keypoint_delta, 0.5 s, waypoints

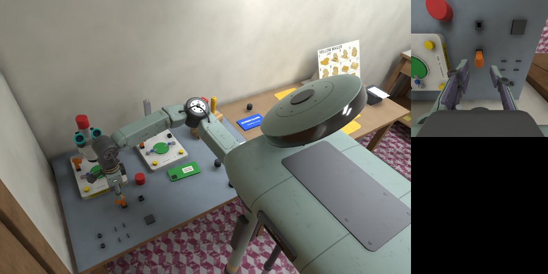R -292 919 626, 0 100 0, 50 0 -87, 43. Base. Camera 1036, 4 69 72, 100 -6 0

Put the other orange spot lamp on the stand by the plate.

R494540499509500505510500505
